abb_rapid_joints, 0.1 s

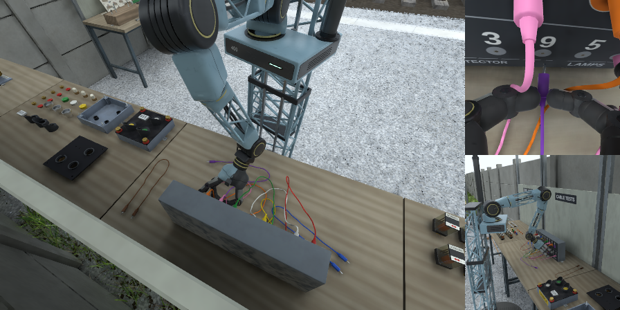R joints -16 74 16 126 27 -65 67, 557 225 63, 65 1 -76, 22 -96 17, 6, tips 0 -15 159, 30 92 178, 0 14 160, -30 92 177. Torso joints 822. Camera 781 546 855, -43 -46 -78, -70 71 -3
MoveAbsJ [-16.5,74.4,16.1,126.0,27.3,-64.8,66.9], vmax, fine, tool0;
g_MoveTo 5.7;
Set_thumb [0.0,-14.5,158.9];
Set_index [30.3,91.7,177.5];
Set_middle [0.0,14.5,160.1];
Set_ring [-30.3,91.5,177.2];
Set_torso [821.9];

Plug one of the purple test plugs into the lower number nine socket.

MoveAbsJ [-16.5,74.4,16.1,126.0,27.4,-64.8,66.9], vmax, fine, tool0;
g_MoveTo 0.0;
Set_thumb [0.0,-5.5,152.8];
Set_index [30.3,93.2,176.6];
Set_middle [0.0,1.0,153.0];
Set_ring [-30.3,92.5,177.1];
